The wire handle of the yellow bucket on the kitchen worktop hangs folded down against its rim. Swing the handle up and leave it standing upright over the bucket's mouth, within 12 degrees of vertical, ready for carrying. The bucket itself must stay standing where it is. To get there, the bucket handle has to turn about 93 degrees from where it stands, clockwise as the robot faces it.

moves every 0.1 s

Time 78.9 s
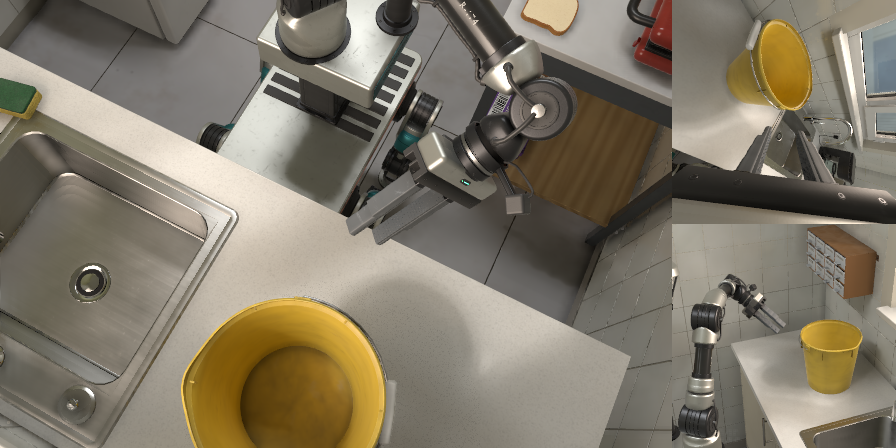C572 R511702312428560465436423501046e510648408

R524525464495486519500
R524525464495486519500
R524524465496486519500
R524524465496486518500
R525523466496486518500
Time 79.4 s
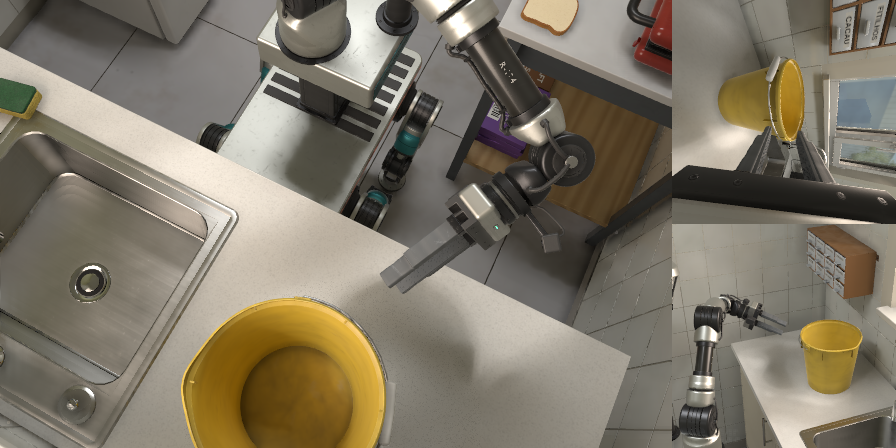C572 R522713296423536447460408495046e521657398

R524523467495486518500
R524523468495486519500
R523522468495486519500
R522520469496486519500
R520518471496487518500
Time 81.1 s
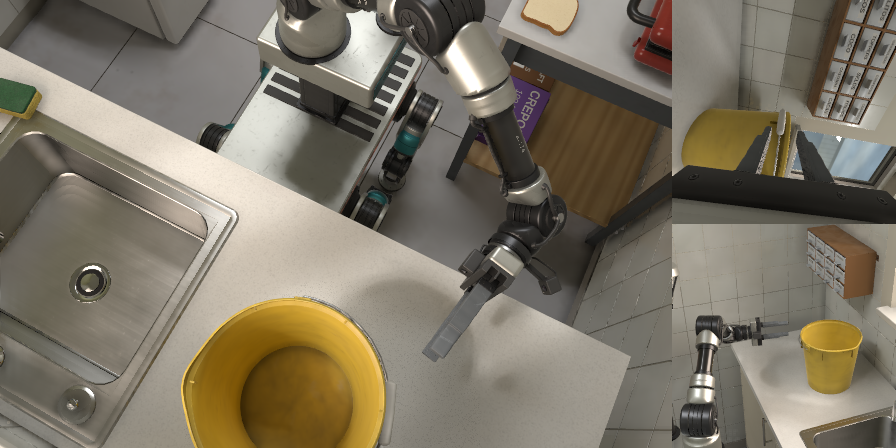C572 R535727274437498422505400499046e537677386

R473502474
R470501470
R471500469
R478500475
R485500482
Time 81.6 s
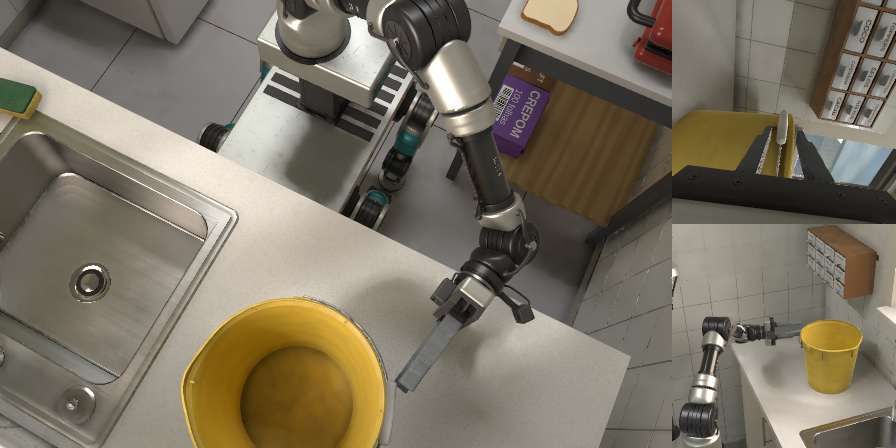C572 R524727262438498422505400499046e532679381

R491500490
hold
hold
R500500500
hold
R500500500500500500474
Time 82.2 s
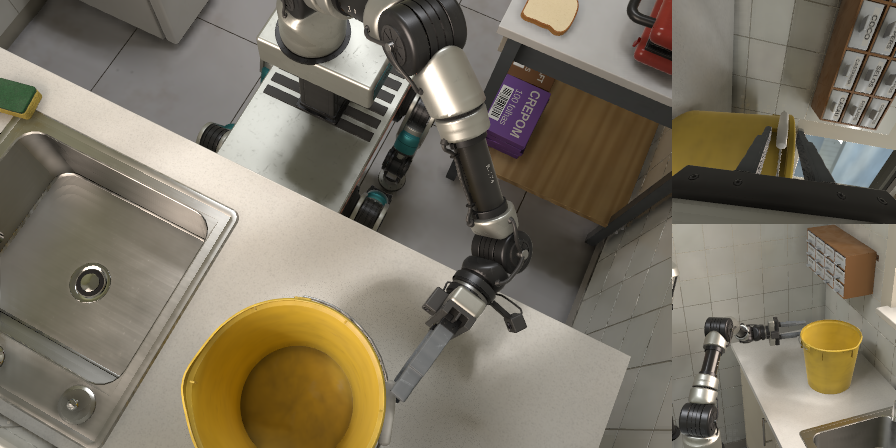C572 R521727260438498422505400499046e531680380

R500498500500500499500
R500495500499500496500
R500487500499501491500
R499479500498503485500
R497473500498504480500
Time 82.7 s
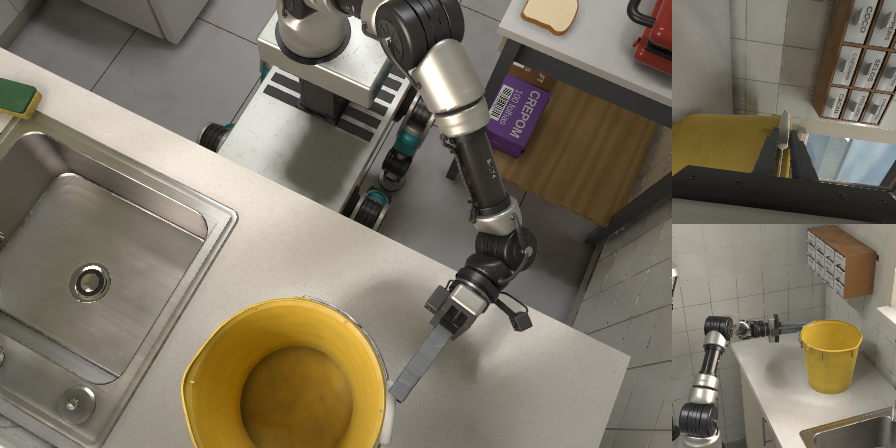C572 R521724260437502423496400500020e529677381

R495470500497504478500
R493470500497503477500
R492470501498503476500
R489471501498503476500
R487471501498504476500
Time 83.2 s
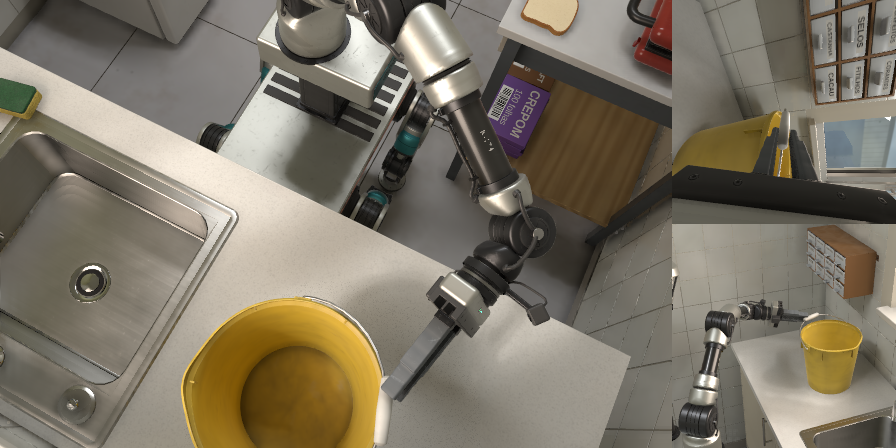C572 R518711260437522426462408505020e521668385

R484473502499504476500
R482474502499503477500
R480476503499503477500
R478478503499503476500
R477480502499503476500
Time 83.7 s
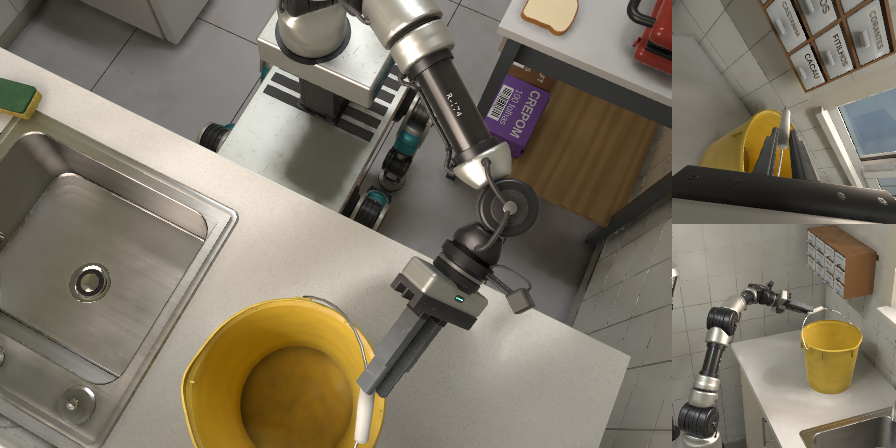C572 R511700261444542428432427510020e511659390

R476482503500502476500
R475484503500502476500
R474485503500502476500
R473486503500502476500
R473488503500501476500
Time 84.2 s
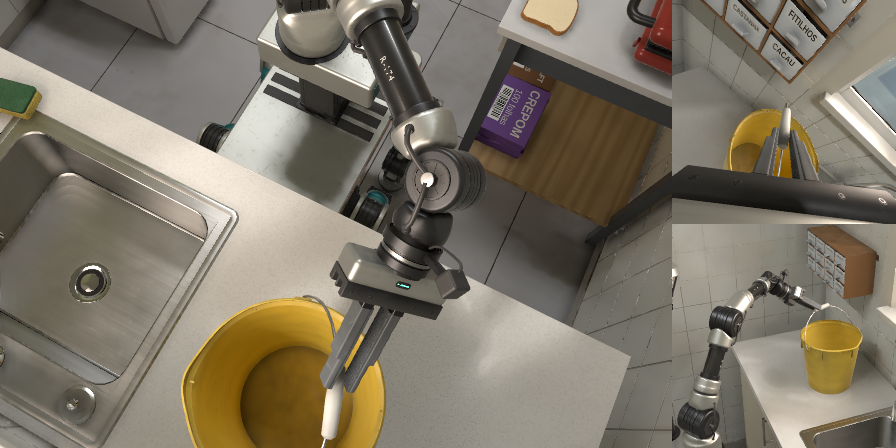C572 R500693262460559429411456513020e499653396

R472490503500501476500
R471491504501501476500
R472494503501501478500
R475496503501500480500
R480498502500500484500
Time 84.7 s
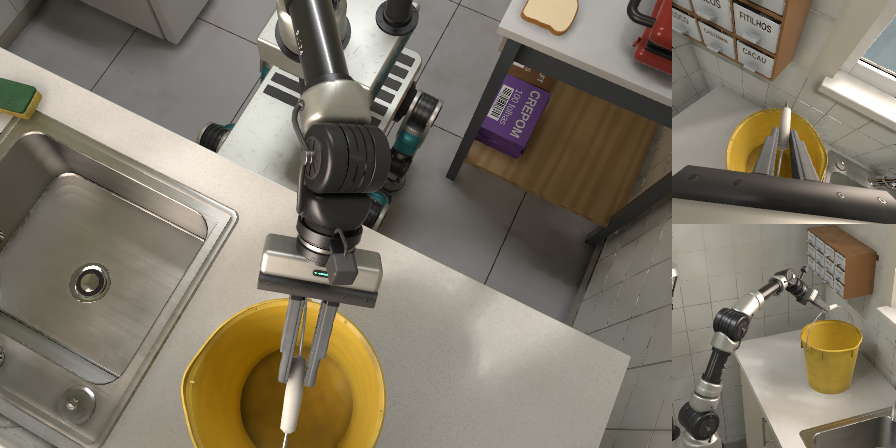C572 R488689264482569430402489514020e487650400

R486499502500500488500
R492499501500500493500
hold
hold
hold
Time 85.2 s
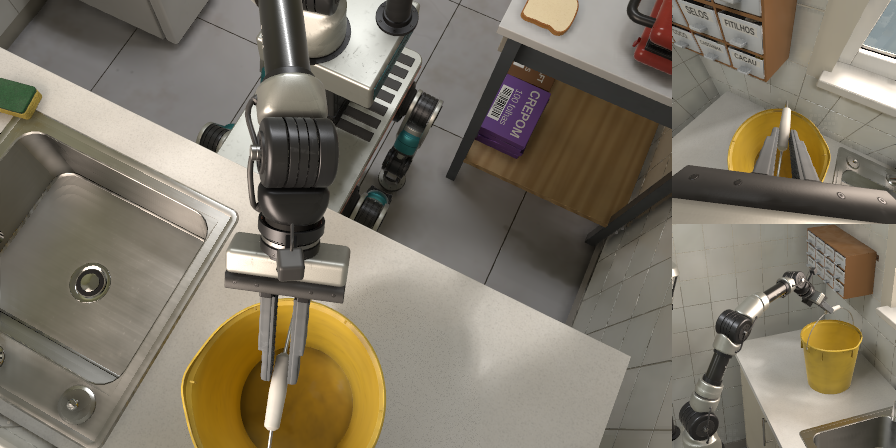C572 R484689264490571430401500514020e482649401

R500500501500500500540
R500497504500500500540
R501492508500500500540
R502482515500500500540
R503473522500500500540
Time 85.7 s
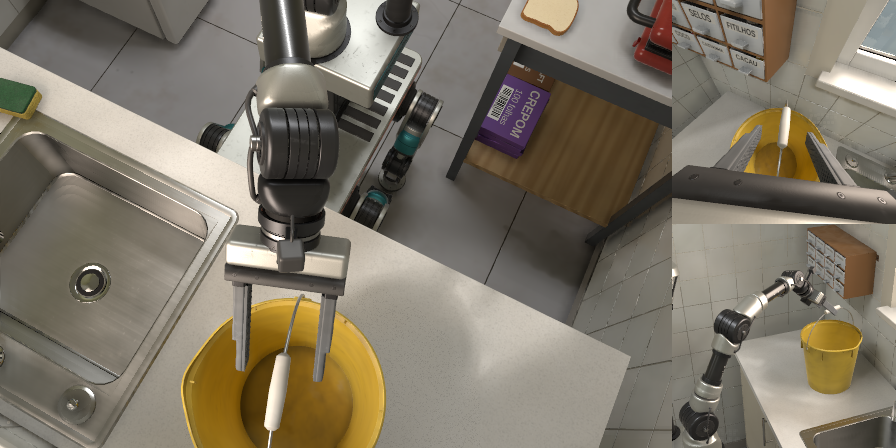C572 R484687267490571430401500514091e483648403

R504462530500500500538
R505453534
R505447535
R504446532
R503455526
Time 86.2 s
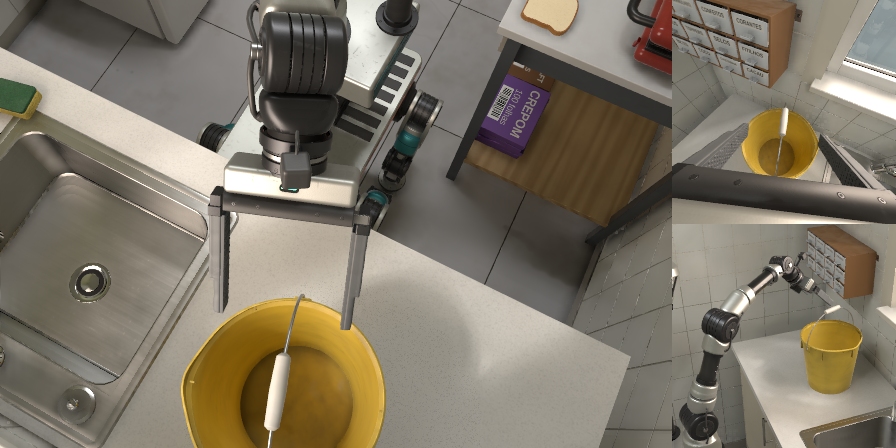C572 R486667281490570430401500514128e485643414

R502467519
R502482510
hold
hold
hold
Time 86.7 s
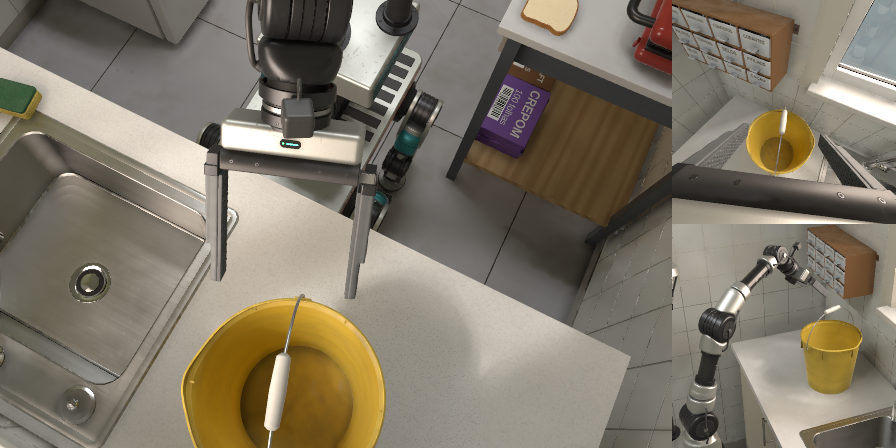C572 R487658285490571430401500514128e486643416

hold
hold
hold
hold
hold
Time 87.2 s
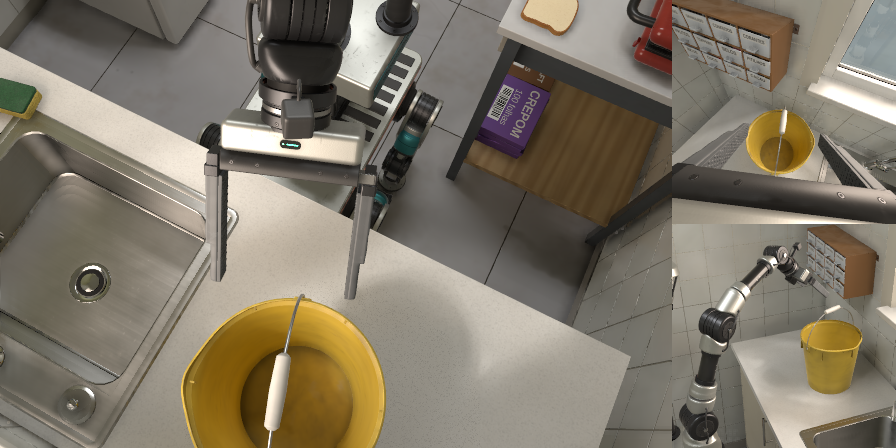C572 R487658285490571430401500514128e486643415

hold
hold
hold
hold
hold
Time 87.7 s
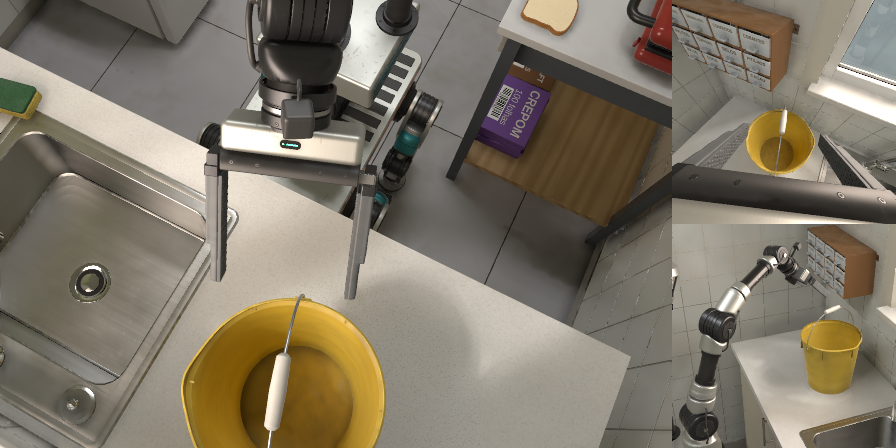C572 R487658285490571430401500514128e486643415

done
